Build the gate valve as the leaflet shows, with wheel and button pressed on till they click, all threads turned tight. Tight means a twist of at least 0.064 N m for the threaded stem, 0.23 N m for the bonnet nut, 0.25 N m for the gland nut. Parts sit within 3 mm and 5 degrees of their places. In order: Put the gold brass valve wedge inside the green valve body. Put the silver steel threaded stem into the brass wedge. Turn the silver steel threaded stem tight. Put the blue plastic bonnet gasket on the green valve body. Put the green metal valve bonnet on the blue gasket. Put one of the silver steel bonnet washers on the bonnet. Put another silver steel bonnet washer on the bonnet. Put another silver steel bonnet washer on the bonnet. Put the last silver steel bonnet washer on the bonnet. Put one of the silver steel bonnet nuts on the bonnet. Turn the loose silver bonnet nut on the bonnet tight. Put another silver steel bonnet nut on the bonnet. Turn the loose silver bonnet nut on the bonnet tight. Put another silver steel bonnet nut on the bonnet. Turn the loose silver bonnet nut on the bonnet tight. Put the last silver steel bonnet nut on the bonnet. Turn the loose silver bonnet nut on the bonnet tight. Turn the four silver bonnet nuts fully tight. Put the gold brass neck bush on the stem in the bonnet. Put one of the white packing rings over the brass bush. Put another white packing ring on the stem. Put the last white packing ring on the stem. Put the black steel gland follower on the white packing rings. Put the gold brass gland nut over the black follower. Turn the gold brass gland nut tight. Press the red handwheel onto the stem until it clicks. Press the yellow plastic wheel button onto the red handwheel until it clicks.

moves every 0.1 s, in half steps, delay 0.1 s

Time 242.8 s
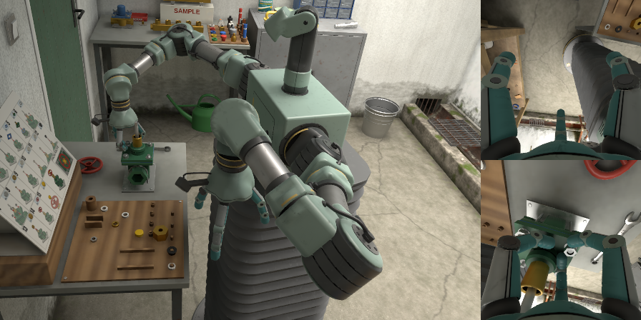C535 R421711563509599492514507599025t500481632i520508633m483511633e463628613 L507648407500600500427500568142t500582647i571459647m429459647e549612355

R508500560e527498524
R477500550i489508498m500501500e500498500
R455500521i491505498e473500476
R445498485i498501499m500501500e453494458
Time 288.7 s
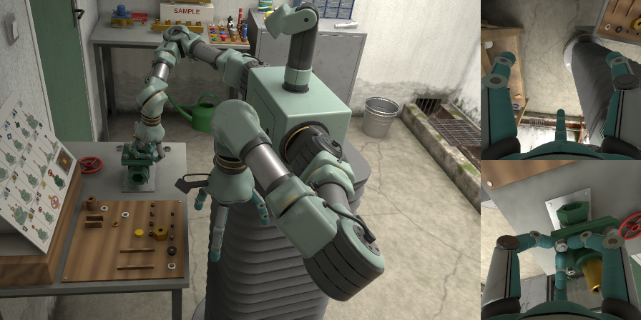C535 R441712550491599507422488561023t500480632i517510632m483509632e461629611 L507648407500600500427500568142t500582647i571459647m429459647e549611355

R468498484
R487498473
R523498468
R553498488
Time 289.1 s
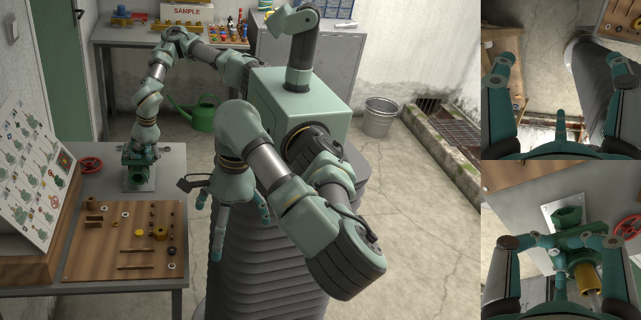C535 R438711547491599507422488561024t500481632i517510632m483513633e457629607 L507648407500600500427500568142t500582647i571459647m429459647e549611355

R564498516m502495499
R547500547
R522502559m497484499
R474498547m498492499
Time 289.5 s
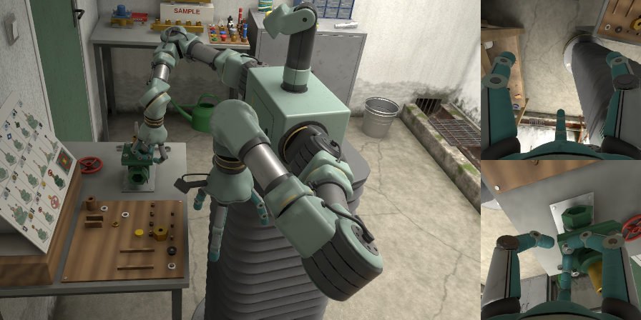C535 R445711550490599507421488561026t500480633i522507634m484513633e463630613 L507648406500600500427500568142t500582647i571459647m429459647e549611355

R449500527i493503499m499498500
R444502495i488508499
R461504464i490507499
R491502448t500504499i496503499
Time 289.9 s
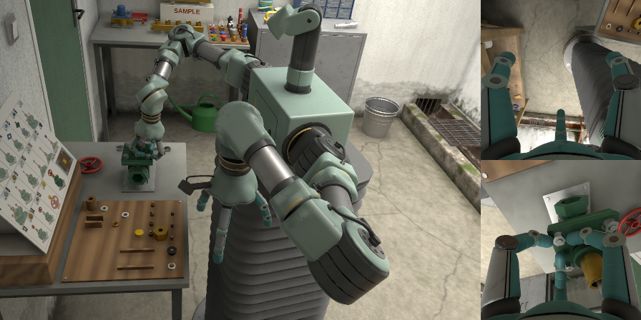C535 R439711552492599507421489561025t500476633i518508633m484509632e461629611 L508648406500600500427500568142t500582647i571459647m429459647e549611355

R524502452t500506499i500502500
R555498483
R562496513t500501500m501496499
R536498528t500499500i501500500m501488498
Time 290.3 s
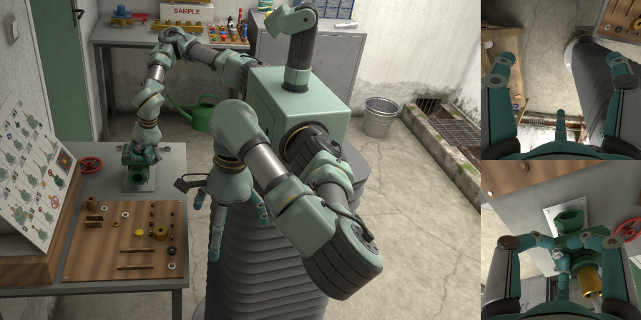C535 R440711546490599507422488561027t500482632i516510632m483521634e457630607 L506648407500600500427500568142t500582647i571459647m429459647e549611355

R500500525m499484498
R477498516m500494499
Rm500499500
Ri498501500
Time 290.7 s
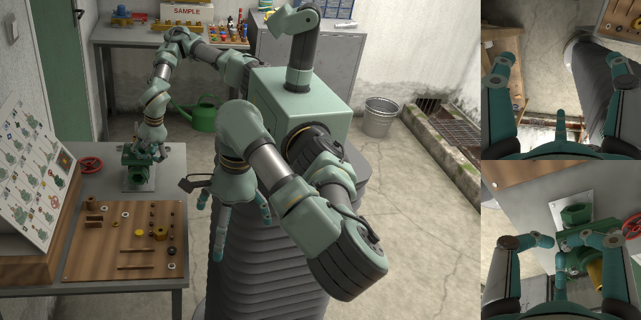C535 R442711550490599507422488561023t500481632i518510633m483508632e461630611 L508648406500600500427500568142t500582647i571459647m429459647e549611355

hold
Rm500501500
hold
R503498501497498495500
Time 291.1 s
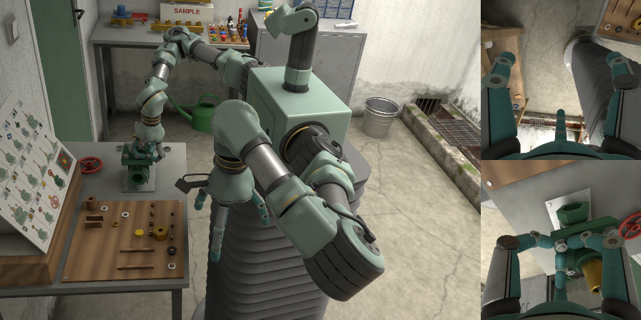C535 R441712550491599507422488561022t500481632i517510633m484509632e461630611 L507648407500600500427500568142t500582647i571459647m429459647e549611355

R501498502489490485500
R500498500485488481500t500505500i496497500m504498500
R501498502488490486500
Ri496497500
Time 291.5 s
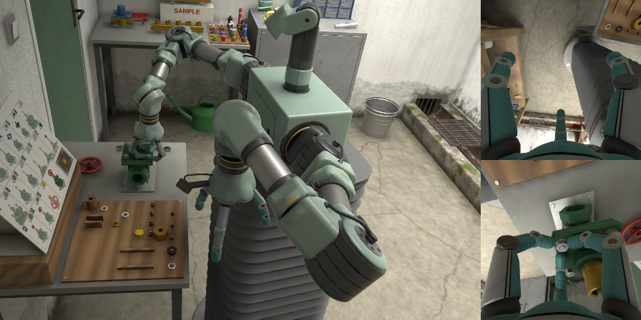C535 R441712550497600502419496558021t500481632i516509633m484509632e463630613 L508648406500600500427500568142t500582647i571459647m429459647e549611355

R503498501t500504500i500500499m504498500
Rt500504500i500501499m500500501
Rt500503498i493497496m505497497
Rt500511491i481489485m517490485
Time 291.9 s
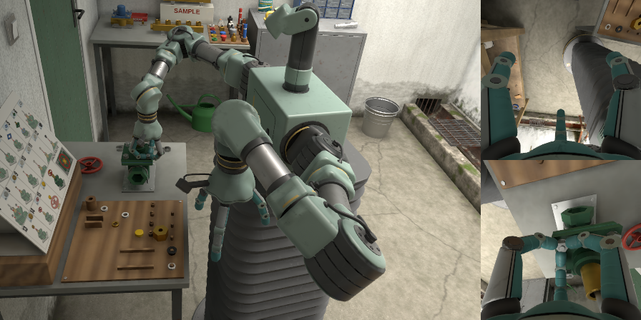C535 R442711550500600500418500557014t500487633i515509633m487508633e464630614 L507648407500600500427500568142t500582647i571459647m429459647e549611355

Rt500517484i473484474m525485473
R503498501500508500500t500518485i474485474m525485474
R503498501500522500500t500520482i471483470m528484469
R503496501500536500500t500522480i469482466m530483465
R503498501500542500500t500524477i467481460m531482460
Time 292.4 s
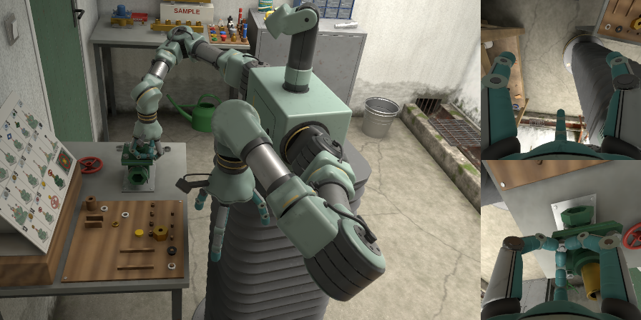C535 R441712550500600500422500562012t500488632i514508632m488507632e464631614 L507648407500600500427500568142t500582647i571459647m429459647e549611355

R503498501500538500500t500524476
R503498501500524500500m531482459
hold
hold
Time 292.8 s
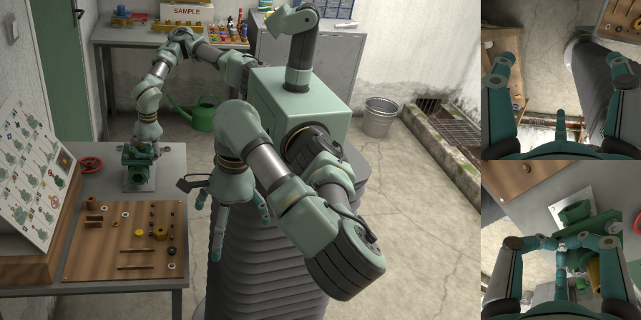C535 R441712550500600499434500575012t500488632i514508632m488508632e464632614 L507648407500600500427500568142t500582647i571459647m429459647e549611355

hold
Rt500521480i469483467m529483466
Rt500510493i484491489m515491489
Rt500499500i500500501m501500500
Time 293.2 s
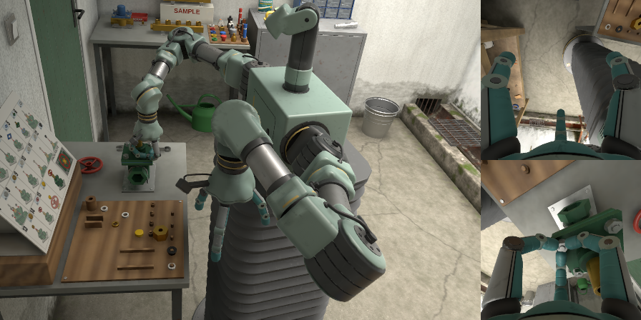C535 R441712550500600500435500576012t500488632i514508632m488507632e464632614 L507648406500600500427500568142t500582647i571459647m429459647e549611355

Rt500498500i501501500m499501500
Rt500497500i503502500m497502500
Rt500496500i503502500m497502500
Ri502501500m497502500
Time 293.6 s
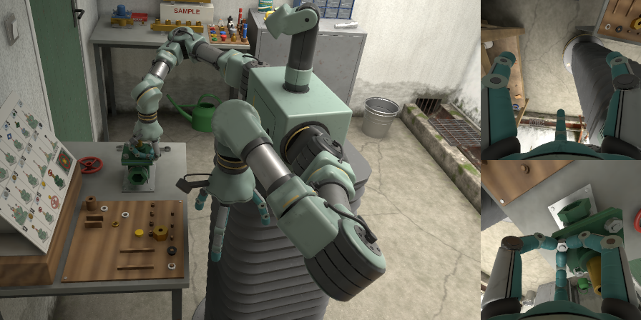C535 R442712550500600500436500576018t500485632i517509633m486509633e464632614 L507648407500600500427500568142t500582647i571459647m429459647e549611355

Rm498501500
Rt500498500i499500500
Ri499500499
hold
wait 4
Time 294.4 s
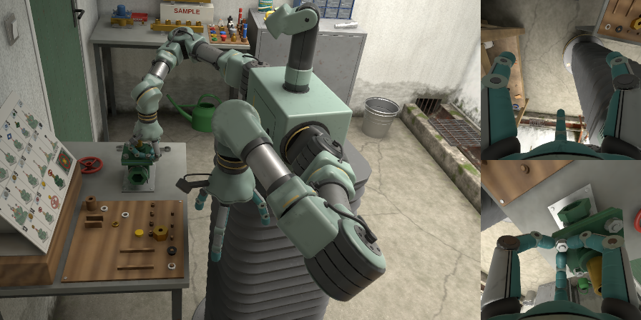C535 R442712550500600500436500577021t500481632i516509632m484510633e464632614 L507648407500600500427500568142t500582647i571459647m429459647e549611355

R500498500
hold
hold
hold
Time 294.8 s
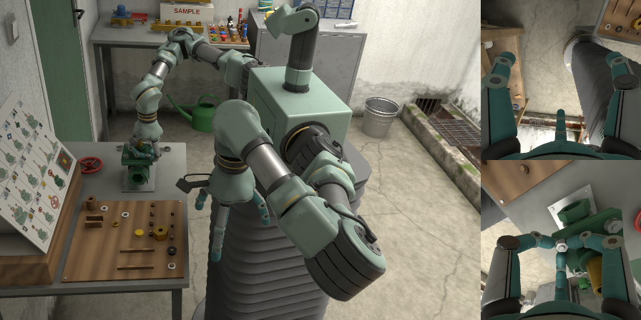C535 R441712550500600500436500577021t500481632i516509632m484510633e464632614 L507648407500600500427500568142t500582647i571459647m429459647e549611355

R510466494
R520436491500502500500m499500500
R540426502500510500500
R557442523500520500500
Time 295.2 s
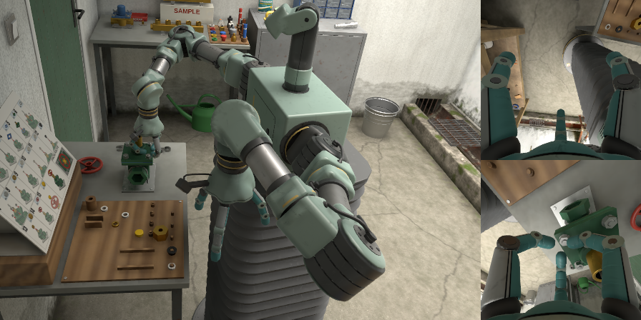C535 R443705549500600500436500577022t500481632i516509632m484510633e464630614 L507648407500600500427500568142t500582647i571459647m429459647e549611355

R561468555500530500500
R551488582500538500500
R524500599500542500500
R496502603500544500500e591528552
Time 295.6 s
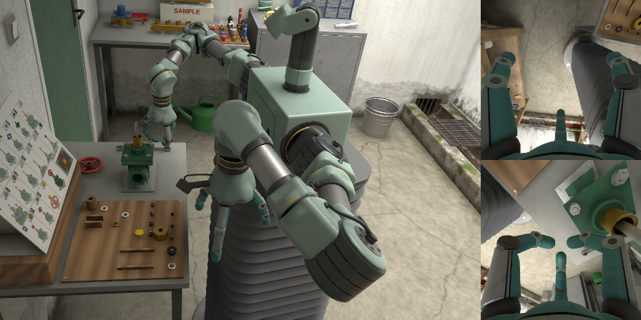C535 R453700561500600499455500589022t500481632i516509632m483510633e480630626 L508648407500600500427500568142t500582647i571459647m429459647e549611355

R463500597500544500500e565522534
R443500585502544499500
R421496568502544499500
R411498550502544499500
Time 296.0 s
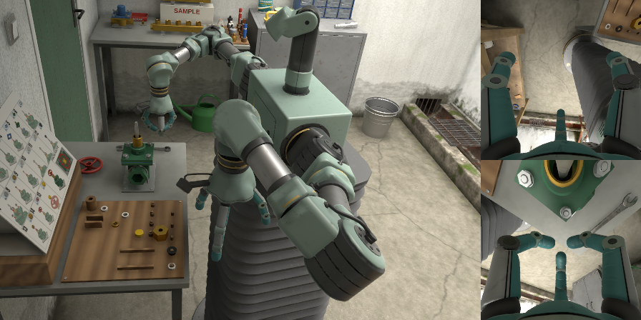C535 R446700576500600499478501597022t500481632i516509632m483510633e489633631 L508648407500600500427500568142t500582647i571459647m429459647e549612355

R402498521500544500500
R400496494501544502500
R402494466501544502500e412482446
R414498450501542502500e412480442
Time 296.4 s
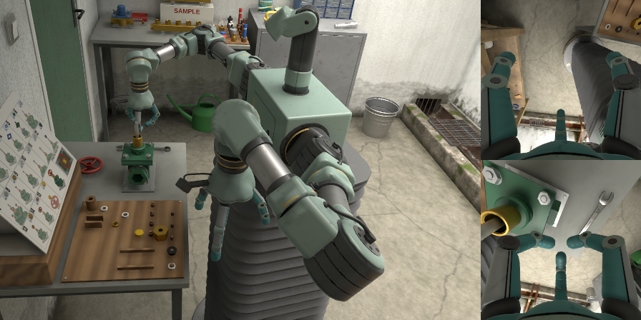C535 R426700578500600500509500600022t500481632i516509632m483510633e478631625 L507648407500600500427500568142t500582647i571459647m429459647e549611355

R443510440501538502500e428490449
R476526442501530502500
R505538456500518500500
R517542472
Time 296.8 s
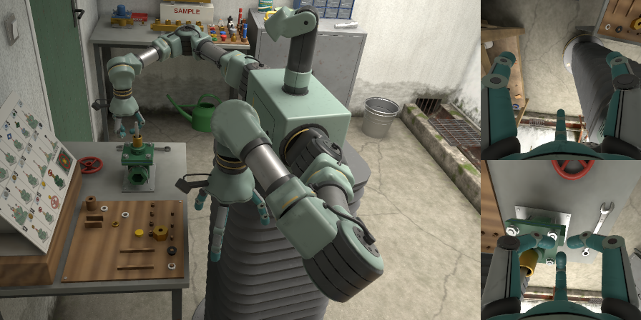C535 R418703569500600500527500596022t500481632i516509632m483510633e469630618 L507648406500600500427500568142t500582647i571459647m429459647e549611355

R515530487
hold
hold
hold
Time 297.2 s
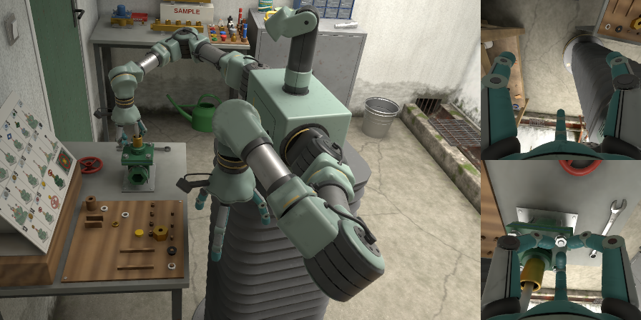C535 R420709567500600500529500596022t500481632i516509632m483510633e467632617 L507648407500600500427500568142t500582647i571459647m429459647e549611355

R503502501501494502500
R503508501501486502500
R503514501500480500500
R502514499500478500500
R503510501500484500500
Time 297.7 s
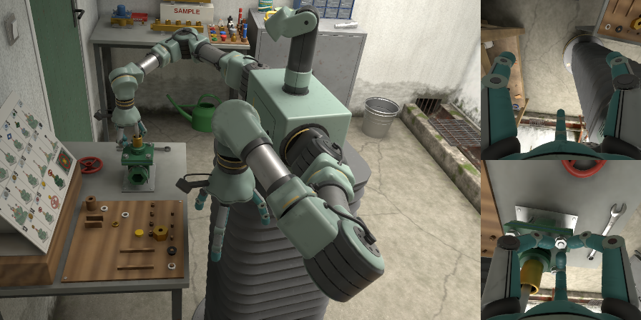C535 R420710567500600500521500598022t500481632i516509632m483510633e467633616 L507648407500600500427500568142t500582647i571459647m429459647e549611355

hold
hold
Rt500504501i497498501m504498500
Ri496498501m505497500
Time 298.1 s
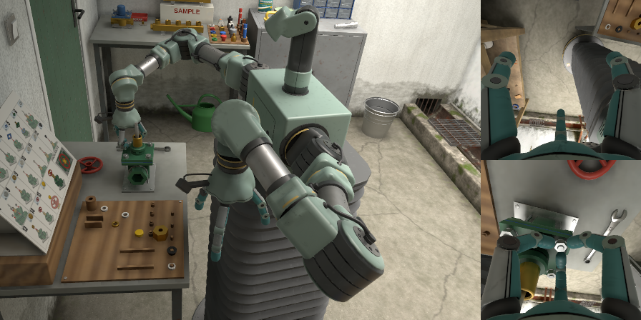C535 R420712567500600500515500599022t500481632i516509632m483510633e467633616 L507648407500600500427500568142t500582647i571459647m429459647e549611355

Rt500505500i496498500
Rt500499500i495497500m505497500
Ri499500499m505497499
Rt500506496i492495494m508495494
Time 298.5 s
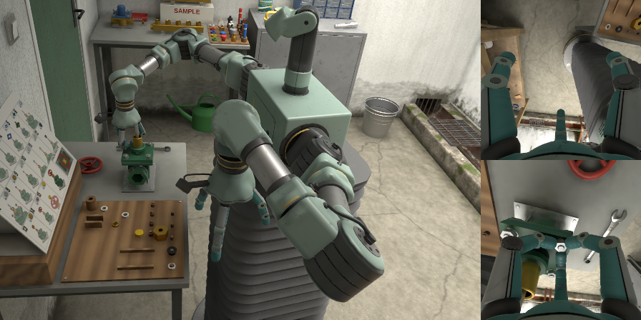C535 R420712567500600500515500599015t500483633i513508634m488507634e467633616 L507648407500600500427500568142t500582647i571459647m429459647e549611355

R502498499t500518487i478487479m521488479
Rt500522483i473485472m526485471
R500496500500502500500i474486473
R502496499498512501500t500522481i472484469m528484467
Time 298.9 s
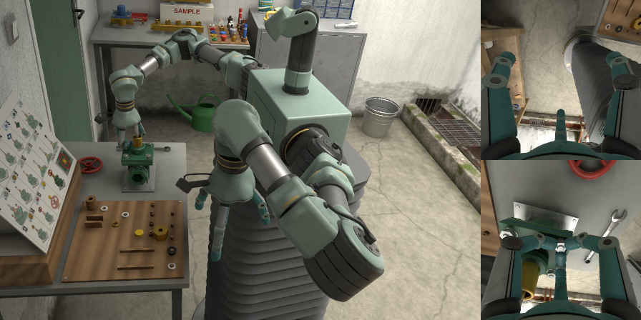C535 R420712567500600500515500599012t500486632i512507632m489507633e467633616 L507648407500600500427500568142t500582647i571459647m429459647e549611355

R502496499499524503500t500524479i470482465m530483463
R502496499501532502500t500526476i468481460m531482458
R502496499501534502500
R500496500500524500500i468481459
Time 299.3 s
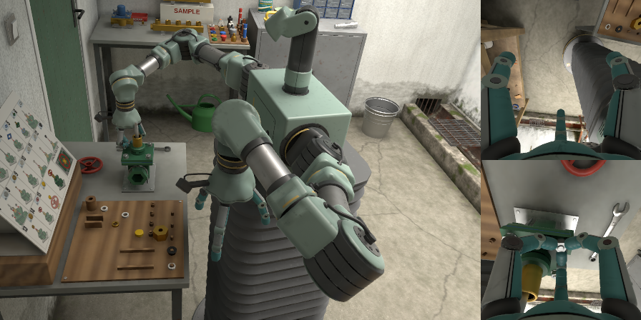C535 R420712567500600500531500595012t500486632i512508632m489508633e467634616 L507648407500600500427500568142t500582647i571459647m429459647e549611355

Rm531480458
hold
hold
R500496500500514500500
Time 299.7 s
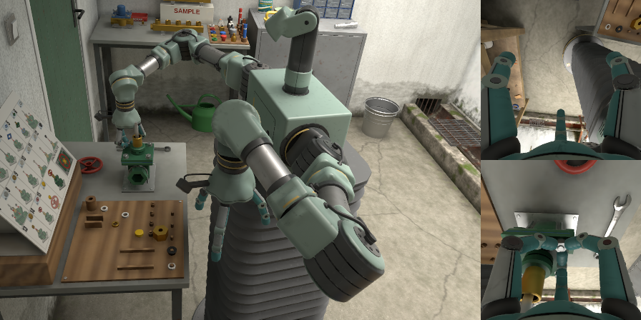C535 R420712567500600500536500593012t500486632i512508632m490508633e467634616 L508648407500600500427500568142t500582647i571459647m429459647e549611355

R502496499500522500500
R502496499501520502500
hold
R501496502500504500500
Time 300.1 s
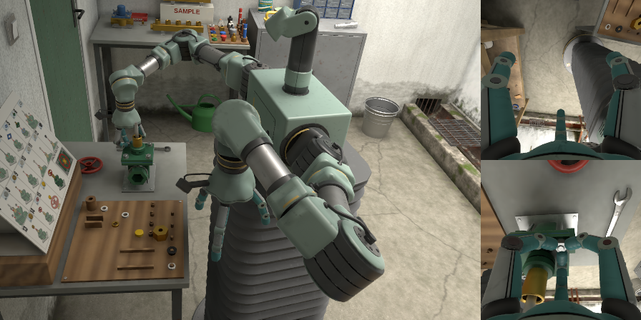C535 R420712567499600500545500589011t500486632i512508632m490508633e467634616 L507648407500600500427500568142t500582647i571459647m429459647e549611355

hold
R501496502500502500500
hold
Rt500515489i480488483m519487482
Rt500500499i499500500m501500500
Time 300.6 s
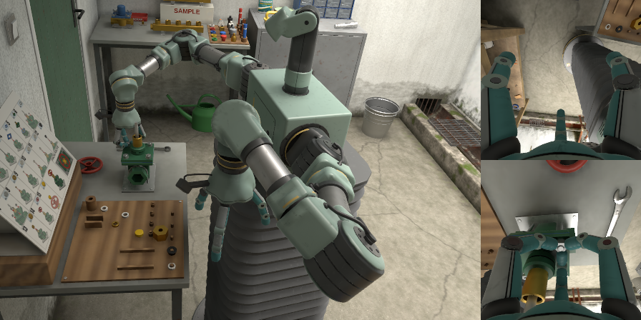C535 R420712567500600500546500589011t500486632i512508633m490508633e467634616 L507648407500600500427500568142t500582647i571459647m429459647e549611355

Rt500498500i501501500m499501500
Rt500497500i502501500m498501500
Rt500496500i503502500m497502500
hold
Rt500499500i502501500
Rm498501500
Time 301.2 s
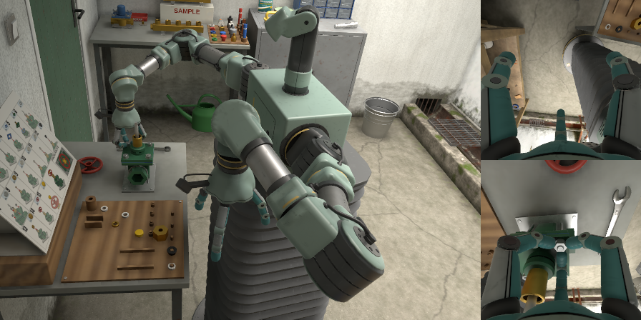C535 R420712567500600500546500589019t500481632i515510633m486510633e467634616 L507648407500600500427500568142t500582647i571459647m429459647e549611355

Rm498500499
hold
hold
Rm499499500
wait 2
R499462503
R490428503t500499500i501500500
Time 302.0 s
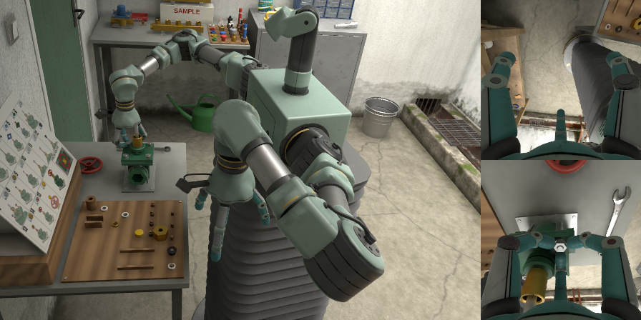C535 R420711567500600500546500589021t500482632i516510633m484509633e467634617 L507648407500600500427500568142t500582647i571459647m429459647e549611355

R469412497
R448428481500502500500
R441462444500504500500
R450494407500506500500
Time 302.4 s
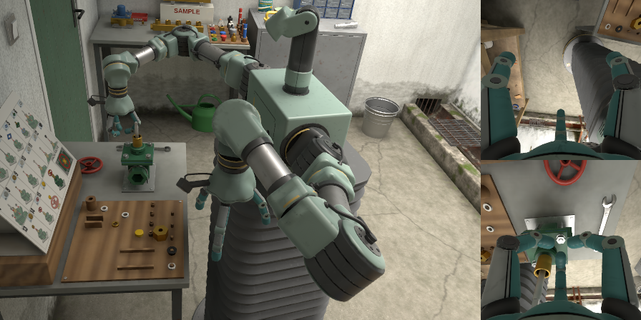C535 R414698566500600500547500588022t500481632i516510633m484509633e465630615 L508648407500600500427500568142t500582647i571459647m429459647e549611355

R487512388500506500500e433500425
R527514393500506500500e452504444
R563518432e484508479
R578528475498504501500
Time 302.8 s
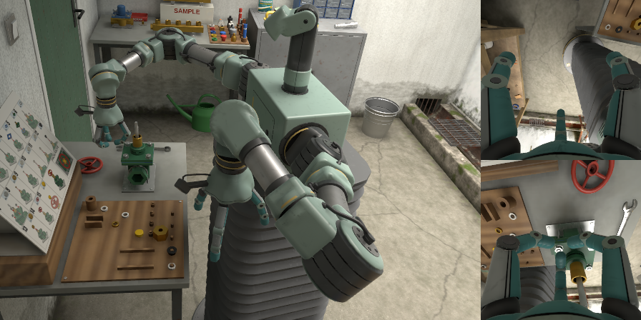C535 R413700546500600500550500587022t500481632i516510633m484509633e454629603 L507648406500600500427500568142t500582647i571459647m429459647e549611355

R565540509
R541542520
R519530517
hold
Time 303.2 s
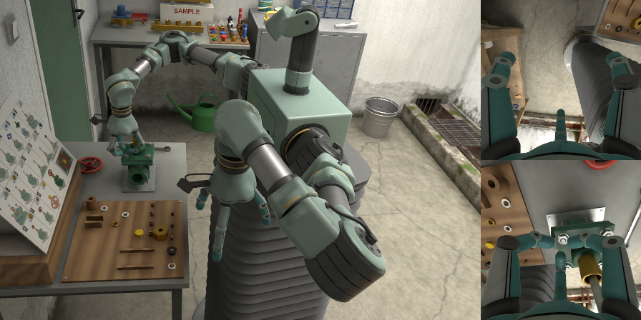C535 R422708548500600500551501586022t500481632i516510633m484509633e457633607 L508648407500600500427500568142t500582647i571459647m429459647e549611355

R501502502
R502498499
hold
hold
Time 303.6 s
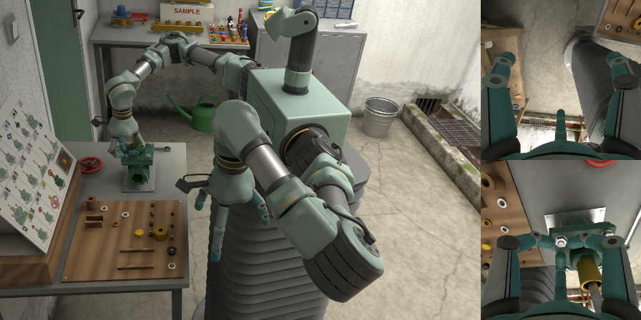C535 R422708548500600500551500586022t500481632i516510633m484509633e458634607 L507648406500600500427500568142t500582647i571459647m429459647e549611355

R503504501501494502500
R501510502501488502500
R502516499500484500500
R502514499500484500500
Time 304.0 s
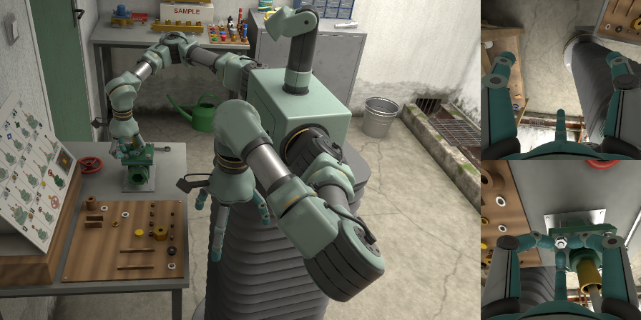C535 R422710548499600500546500589022t500481632i516510633m484509633e457634607 L507648407500600500427500568142t500582647i571459647m429459647e549611355

R503510501500488500500
hold
hold
Rt500504500i496497499m504498500
